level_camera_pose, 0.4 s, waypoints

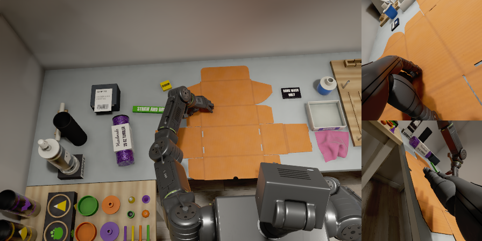R 345 1316 324, -32 94 15, -85 -35 39, 25, tips 47 87 62, 22 121 81, 4 129 86, -15 122 82, -33 102 74. L 31 1318 647, -3 100 0, -98 -3 -21, 81, tips 13 10 103, 18 -90 104, 4 -88 104, -11 -90 102, -24 -88 86. Base. Camera 2113, -4 91 42, 100 5 0
R586829331468594515415465539025t500500500i500500500m500500500r500500500l500500500 L508830412497600500402497479081t500500500i500500500m500500500r500500500l500500500 B500500500

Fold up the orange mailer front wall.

R575845319456587520420451536024t501500500m500501498l500501498 L507834411495600499402495479081i500501500m499498501
